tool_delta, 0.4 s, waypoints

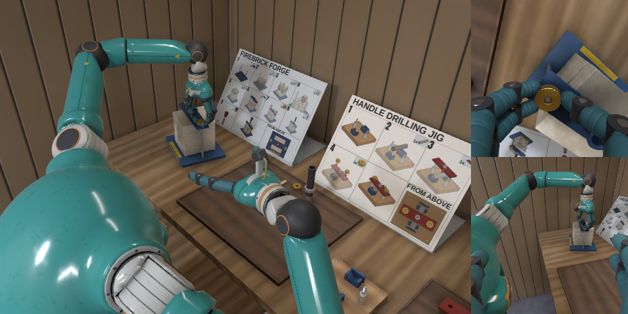R -15 533 738, -51 14 85, 86 1 51, 126, tips 0 -75 146, 12 74 147, -12 74 147. L -113 735 1274, 1 100 0, -87 1 50, 20, tips 0 19 145, 12 -17 146, -12 -18 147. Base. Camera 895, 0 57 82, 100 0 0

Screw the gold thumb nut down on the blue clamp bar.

R500500500500500500500 L499499500500500600484t500485494i500510496m500512495 B499500500
